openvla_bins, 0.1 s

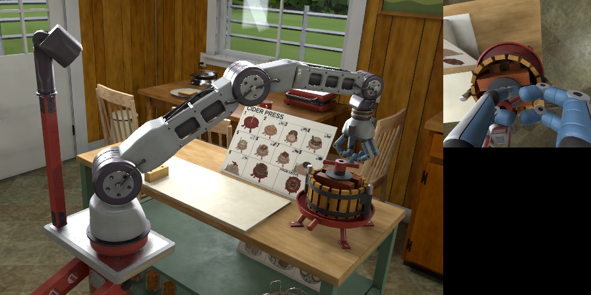R 416 49 1406, -4 93 36, 69 29 -67, 0, tips 0 -4 148, 18 12 109, -18 11 108, -18 -11 108. Base. Camera 759, 4 -93 -36

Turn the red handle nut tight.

116 131 120 128 127 128 0 129 129 128 128 128 128 128 128 128 128 128 128 128 128 128
